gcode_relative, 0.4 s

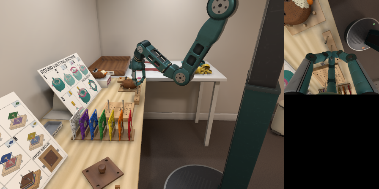R 514 -33 105, 0 0 -100, -92 40 0, 1, tips 0 -9 151, 7 4 152, -8 5 151. Base. Camera -50 853 503, 47 -78 -41, -86 -51 -1

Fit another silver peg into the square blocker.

G91 G1 X6.7 Y33.9 Z20.7 A0.0 B0.0 C0.0 S0.0
